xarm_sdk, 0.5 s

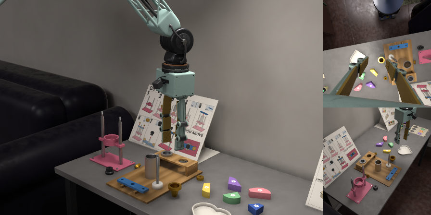R 785 -322 1027, -2 0 -100, 32 95 -1, 72. Camera -228 -1145 1539, 72 62 -29, 66 -75 1
arm.set_servo_cartesian([785.2, -322.4, 1027.0, -179.5, -1.3, 161.5])
arm.set_gripper_position(347)

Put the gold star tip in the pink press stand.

arm.set_servo_cartesian([829.7, -299.1, 921.2, -180.0, -0.3, 156.6])
